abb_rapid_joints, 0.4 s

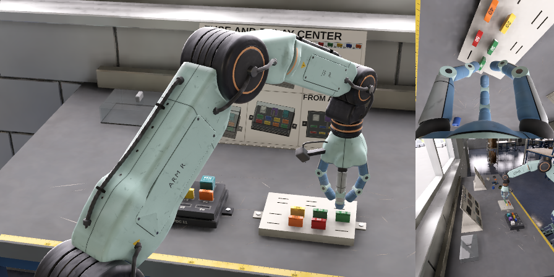R joints 25 35 74 5 62 -35, 521 -246 73, 0 1 -100, 99 13 0, 24, tips 0 -20 147, 17 10 147, -17 10 146. Torso joints 172. Base. Camera -665 -417 844, 82 31 -47, 34 -94 -3
MoveAbsJ [25.0,34.9,73.7,5.5,61.9,-34.5], vmax, fine, tool0;
g_MoveTo 23.7;
Set_thumb [0.0,-19.7,146.7];
Set_index [17.4,9.8,146.7];
Set_middle [-17.3,9.9,146.5];
Set_torso [172.1];
Set_base [0.0,0.0,0.0];

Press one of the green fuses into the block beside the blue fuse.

MoveAbsJ [25.4,37.4,74.5,5.5,58.3,-35.0], vmax, fine, tool0;
g_MoveTo 23.8;
Set_thumb [0.0,-19.5,146.6];
Set_index [18.1,10.4,146.6];
Set_middle [-17.9,10.3,146.4];
